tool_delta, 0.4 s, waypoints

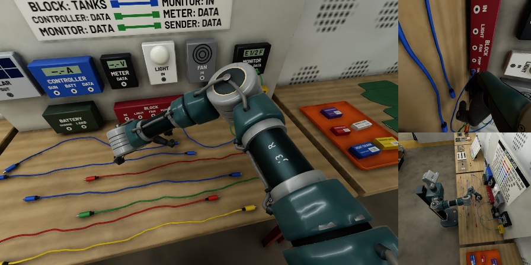R -95 481 451, 75 63 20, -27 1 96, 15, tips 17 26 106, 17 68 107, 6 43 74, -10 40 66, -21 39 60. Base. Head -12 45. Camera 520, 0 71 71, 100 0 0

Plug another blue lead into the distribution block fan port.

R529499527501500501501t500500500i500500500m500500500r500500499l500500500 B500500500
